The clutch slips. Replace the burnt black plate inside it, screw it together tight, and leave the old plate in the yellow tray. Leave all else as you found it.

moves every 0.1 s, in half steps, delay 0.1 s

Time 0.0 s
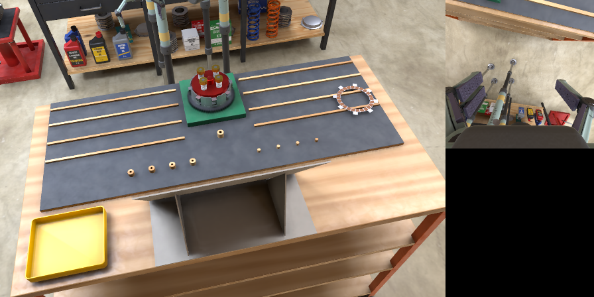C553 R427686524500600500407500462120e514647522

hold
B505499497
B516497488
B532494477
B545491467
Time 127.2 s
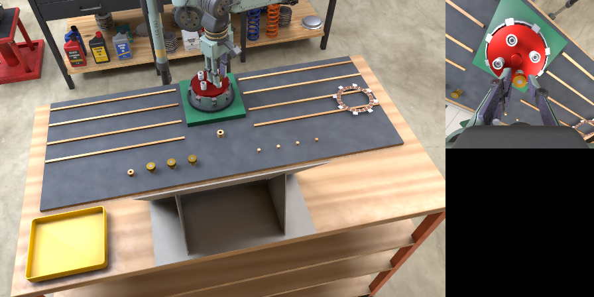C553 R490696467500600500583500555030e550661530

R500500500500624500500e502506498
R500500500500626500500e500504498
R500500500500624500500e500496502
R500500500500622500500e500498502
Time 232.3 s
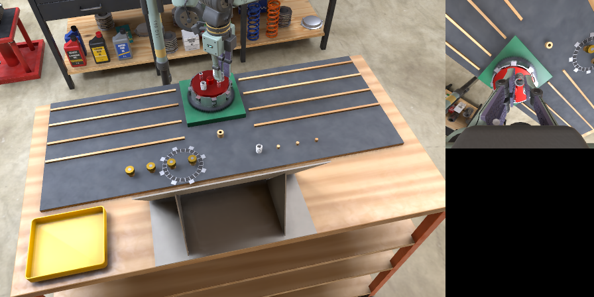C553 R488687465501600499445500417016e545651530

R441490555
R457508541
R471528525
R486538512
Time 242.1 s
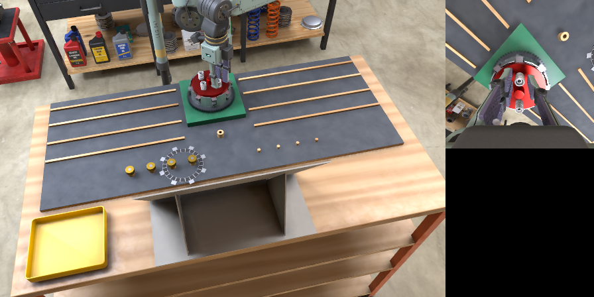C553 R490700467500600500445500417027e549657533

R500490500
R500474500
R496462490500496500504
R491460472500488500500
R483470446500476500500
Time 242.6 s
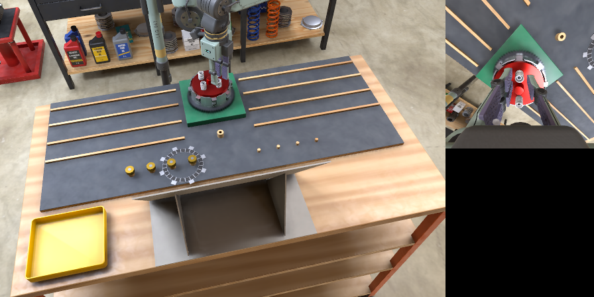C553 R489695466500600500447500415030e547653531

R476492419500466500500e474488423
R468512401500460500500e468496407
R464526391500454500500e464510397
R464534393498450500500e464520403
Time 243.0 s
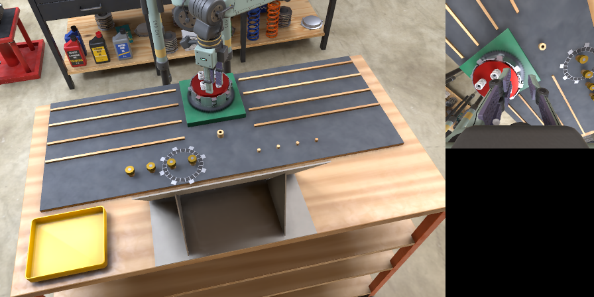C553 R485693451500600501466501406031e542651518

R464542397498448500500e460518413
R466548397498448500500
R466552397498448498500
R468548403496454498500
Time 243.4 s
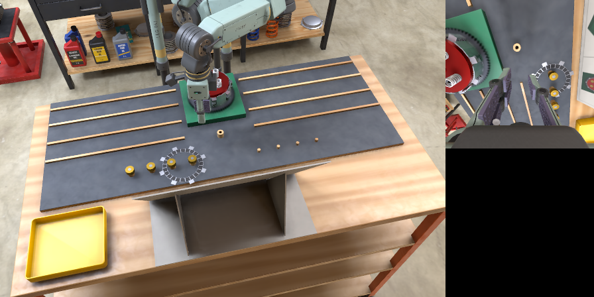C553 R478701429500600501502501400031e533654499

R472542413496460500500
R477534432498468500500
R485526452498476500500
R491516472496486500500
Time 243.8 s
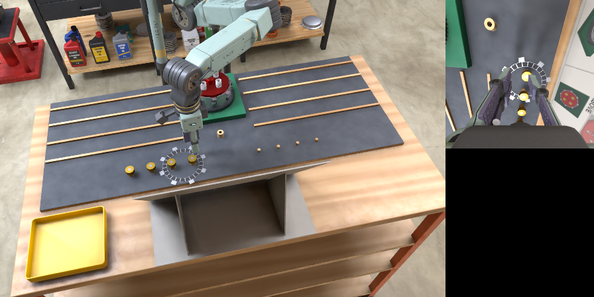C553 R471710410500600501533501405031e521658484

hold
hold
hold
hold
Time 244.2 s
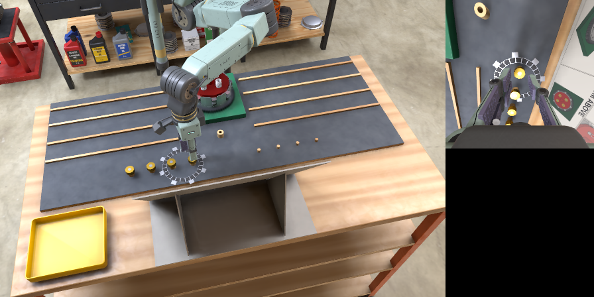C553 R470712408500600500537500407031e521658483

R500512500
R500524500
R502530500
R500524500
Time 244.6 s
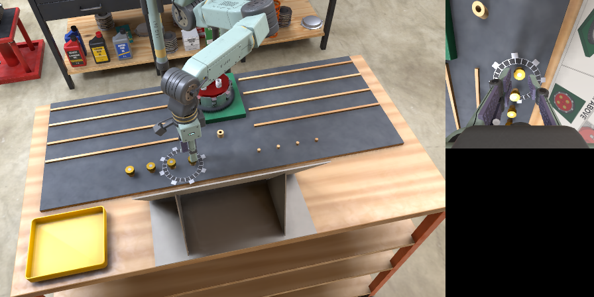C553 R471715408500600500537500407031e521660483

R500520502
R500518500
R502516500
R500514500
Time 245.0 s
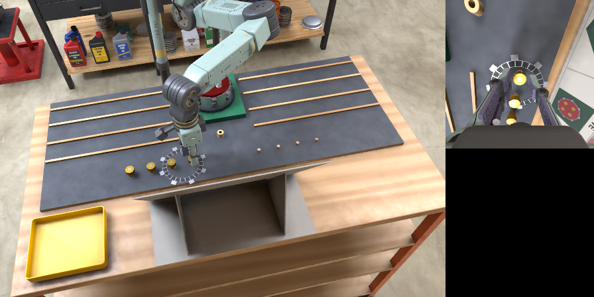C553 R471719408500600500537500407031e522662483

hold
R500504500
hold
R500500500500500500481
hold
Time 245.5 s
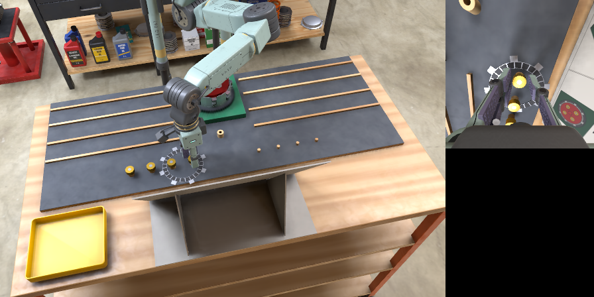C553 R471721408500600500537500407031e522662482

hold
hold
hold
hold
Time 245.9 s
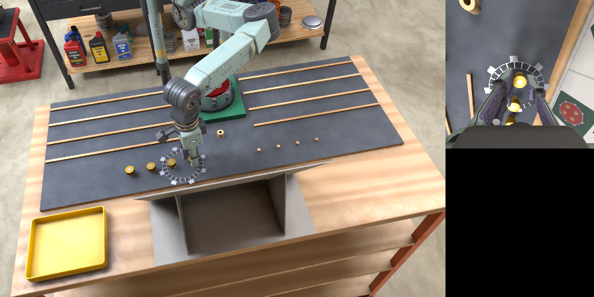C553 R471721408500600500537500407023e522662482

hold
hold
hold
hold
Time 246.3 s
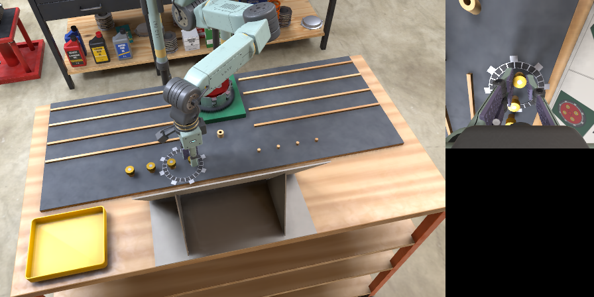C553 R471721408500600500537499407022e522662482

R500482500
R500460502
R502444510
R506442522502494500500
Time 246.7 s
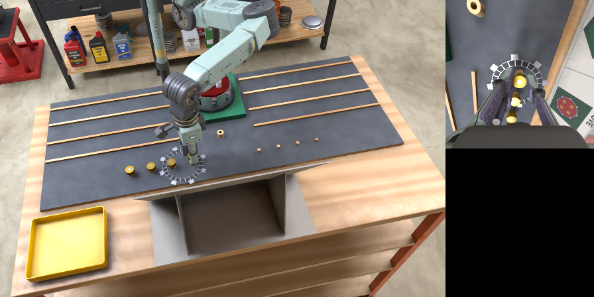C553 R471716408500600499536499407022e522660483

R509452538502460500500e520490522
R513460552500422500500e531486537
R517462568500400500500e541488549
R520456582502392500500e543482559
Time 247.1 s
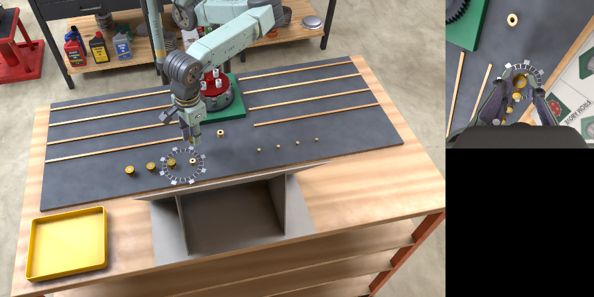C553 R473705419500600499574499433022e527655491

R522454588502390502500e545488563
R522456586502390500500e539490561
R520460582502392500500e533486561
R518462582502392500500e529484563
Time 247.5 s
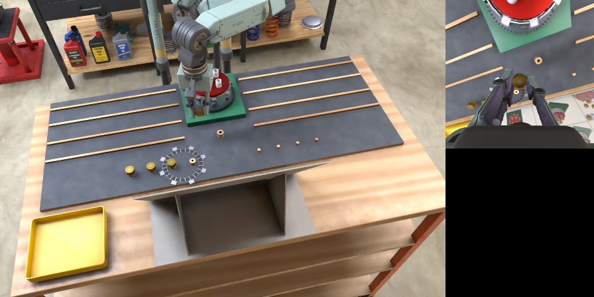C553 R477696435500600499600500495022e534653501

R520462586502390500500e529480573
R522466592502390502500e531490573
R524470597502390502500e526482587
R524472597502392502500e524490587
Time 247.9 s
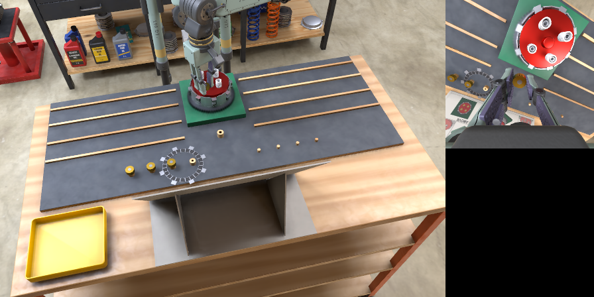C553 R482688456500600499567501575022e542649521

R522476594504392500500e516488588
R520478588504394500500e516498578
R517486572502406500500e517512556
R513496552502424502500e517522536
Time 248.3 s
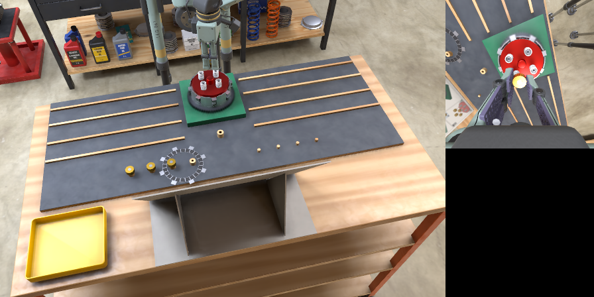C553 R486684474501600499499501600022e546649537

R507518530502458502500e514522520
R506534518502484500500e512522514
R502540508e510520508
R500534502e508516504
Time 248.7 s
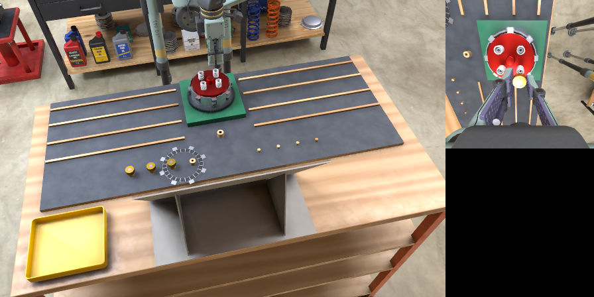C553 R488688479500600500480500598022e548653540

R500528500e506512502
R500524500e506510502
R500520500e506510502
R500518500
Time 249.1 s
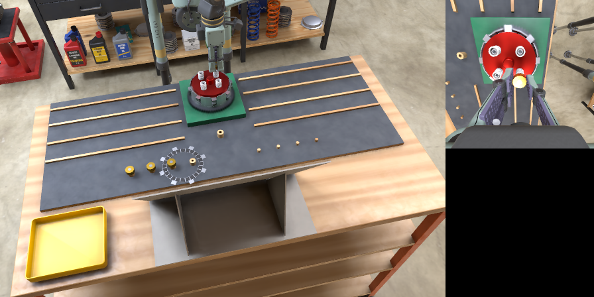C553 R487694479500600500480500598022e549655541

hold
hold
hold
R500502498498550500500
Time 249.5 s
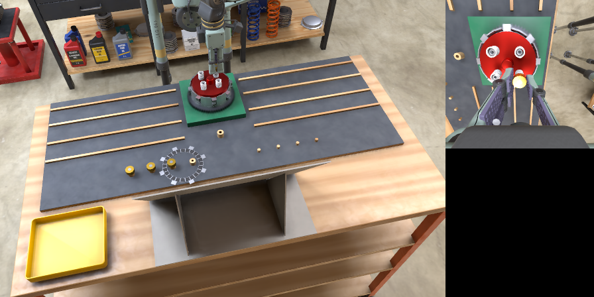C553 R487696479500600500480500598022e550656541

R500502498500598500500e512534476
R500502498500622500500e506518488
R500502498500622500500e502502500
R500502498500626500500e502502500
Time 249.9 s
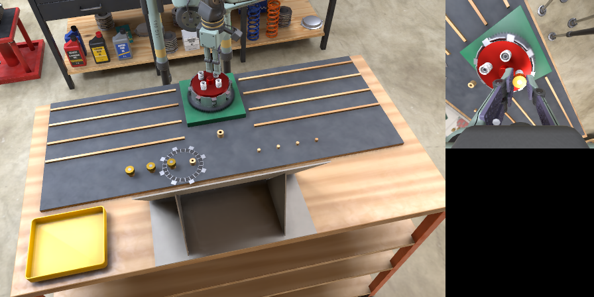C553 R488696479500600500545500589022e551660538

R500502498500624502500e502504500
R500502498500626500500e502504500
R500502498500624500500e502506498
R500502498500626500500e500498504
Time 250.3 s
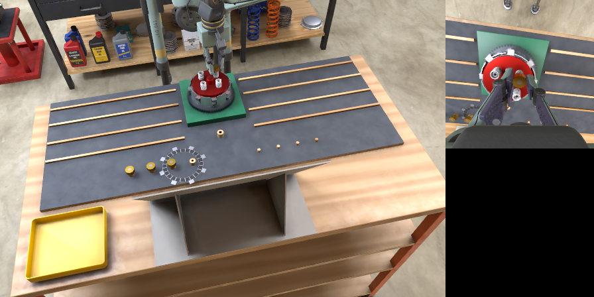C553 R488696479500600500598500520022e551661538

R500502498500624500500e500496504
R500502498500624500500e502500502
R500502498500624500500e502504498
R498502500500624500500e502504498
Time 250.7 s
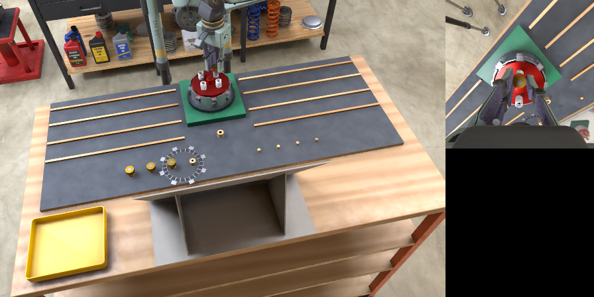C553 R488696479500600500570500428022e551661538

R498502500500624500500e500502498
R498502500500626500500e500502500
R500502500500626500500e500504498
R500502500500624500500e498494504
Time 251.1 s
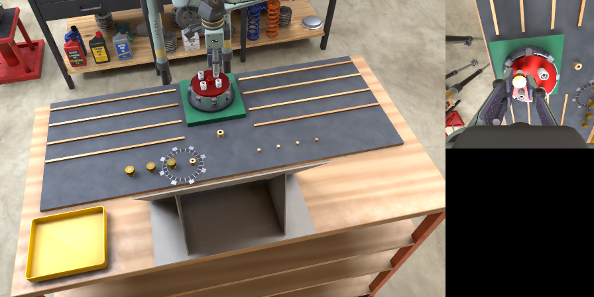C553 R488696479500600500488500401022e551662537

R500502500500624500500e498494504
R500502500500624500500e498498500
R500502500500624500500e500504496
R500502500500624500500e500506494
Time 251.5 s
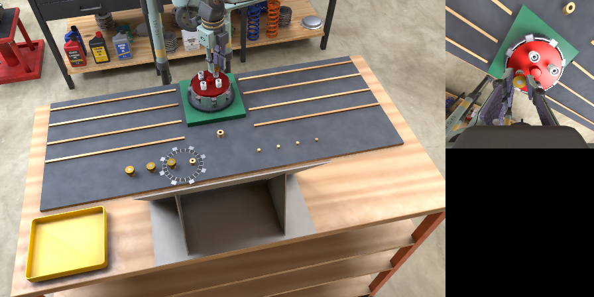C553 R488696479500600500422500438022e551661538

R500502500500626500500e500506494
R500502500500624500500e500504496
R500502500500616500510e504522482
R500502500500578500507
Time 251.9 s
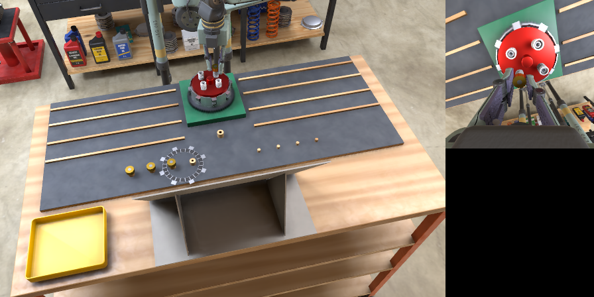C553 R488696479500600500402500522022e551662537

R500500500500530500500
R500498500500464500500
R500498500500408500500e483438544
R500500500500380500500
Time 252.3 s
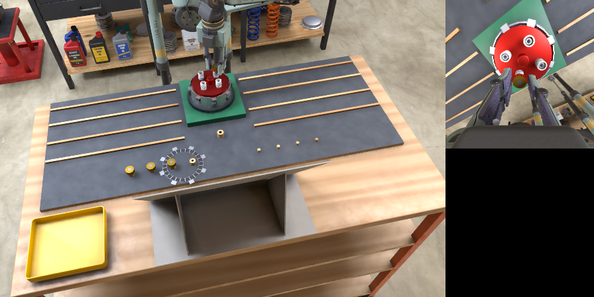C553 R488696479500600500401500516030e551660538

R500500500500376500500e477438546
R500500500500376500500e490476518
R502500500500378500500e500498504
R500500500500376500500e500498502
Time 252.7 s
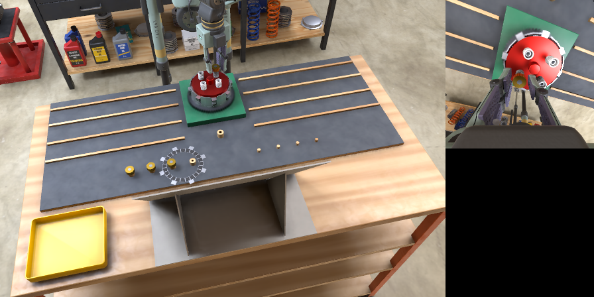C553 R488696479500600500419500441030e548652544

R500500500500376500500e498494506
R500500500500376500500e502504498
R500500500500376500500e504506498
R500500500500374500500e500500502
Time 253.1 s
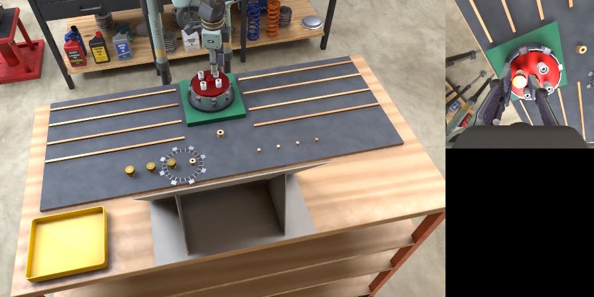C553 R488696479500600500506500400030e548653544

R500500500500376500500e500502500
R500500500500374500500e502504498
R500500500500378500500e500500500
R500500500500376500500e498496502
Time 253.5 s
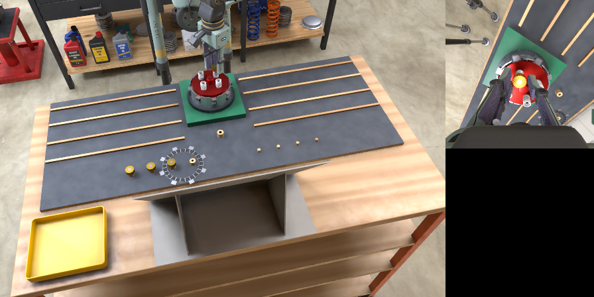C553 R488696479500600500581500441030e548652544

R500500500500374500500e500500500
R500500500500374500500e502504498
R500500500500376500500e502504498
R500500500500378500500e500502498
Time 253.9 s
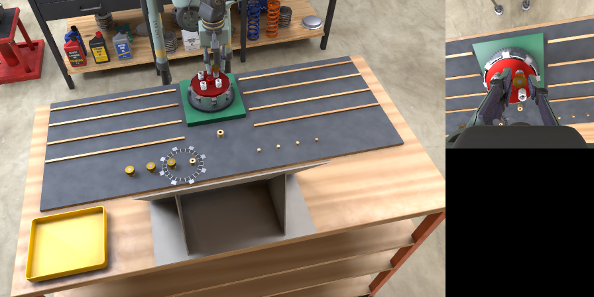C553 R488696479500600500596500527030e548653544

R500500500500378500500e498496500
R500500500500376500500e500502498
R500500500500376500500e500502496
R500500500500376500500e500500500
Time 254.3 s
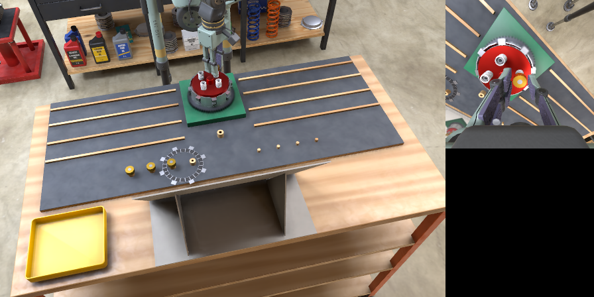C553 R488696479500600500550500587030e548653544

R500500500500382500482e496490506
R500500500500420500500e496492504
R500500500500468500500e502506494
R500500498500538500500
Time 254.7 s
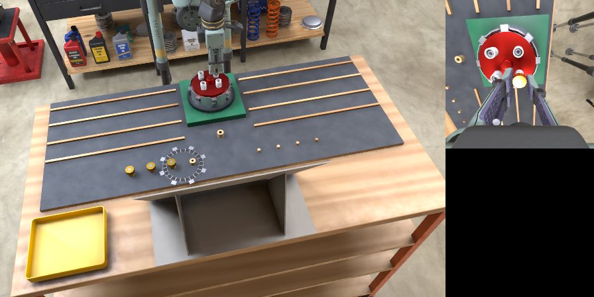C553 R488696479500600500483500599023e548652544

R500500498500592500500
R500500498500620500500e517550464
R500500498500626500500e508526482
R500500500500626500500e502510494
